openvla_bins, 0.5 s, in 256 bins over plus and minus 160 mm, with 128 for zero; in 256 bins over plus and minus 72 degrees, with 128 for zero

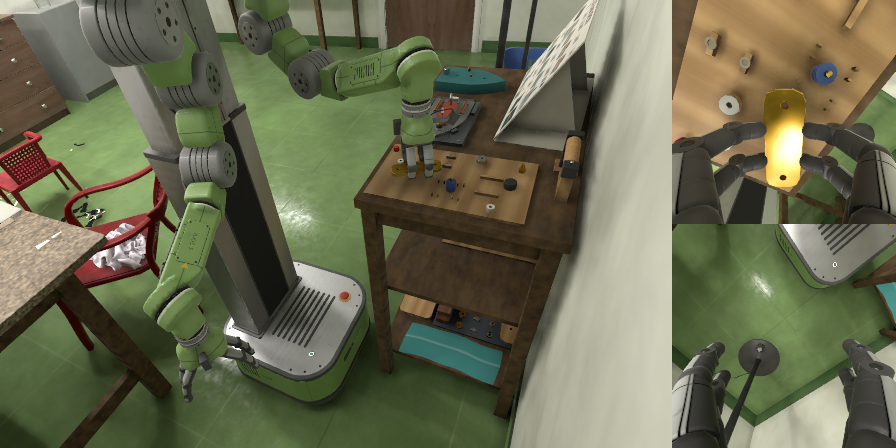R -249 321 883, 14 73 67, 89 -39 24, 126, tips 18 -74 147, 18 74 147, -18 74 147, -18 -74 147. L 188 -126 958, 14 73 67, 2 68 -74, 34, tips 19 25 130, 18 -25 129, -18 -25 130, -18 25 130. Base. Camera 1483, -14 -73 -67

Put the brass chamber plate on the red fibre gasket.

128 128 128 128 128 128 255 128 128 128 128 128 128 128 128 128 128 128 128 175 79 155 124 105 107 38 128 128 128 128 128 128 128 128 128 128 128 128 128 128 128
